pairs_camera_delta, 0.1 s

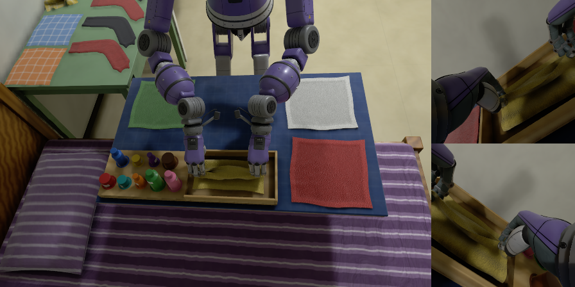R -47 91 1062, 13 67 73, -7 74 -67, 1, tips 16 43 122, 20 60 126, 4 58 125, -12 52 122. L 134 89 1035, 10 66 74, 17 -75 64, 0, tips 15 -44 122, 18 -60 126, 4 -57 124, -12 -53 121. Base. Camera 992, -13 -50 -85

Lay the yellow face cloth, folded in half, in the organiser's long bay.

R: position x=+0 y=+2 z=+1 rotation rx=-0.2 ry=+0.4 rz=+0.2 grip=-1 thumb thumb_x=+3 thumb_y=+24 thumb_z=-12 index index_x=+0 index_y=-21 index_z=-8 middle middle_x=+1 middle_y=-8 middle_z=-4 ring ring_x=+0 ring_y=+0 ring_z=+0 | L: position x=+0 y=+2 z=+1 rotation rx=-0.6 ry=+0.0 rz=+0.1 thumb thumb_x=+4 thumb_y=-22 thumb_z=-11 index index_x=+2 index_y=+20 index_z=-8 middle middle_x=+0 middle_y=+6 middle_z=-3 ring ring_x=+0 ring_y=-1 ring_z=+0
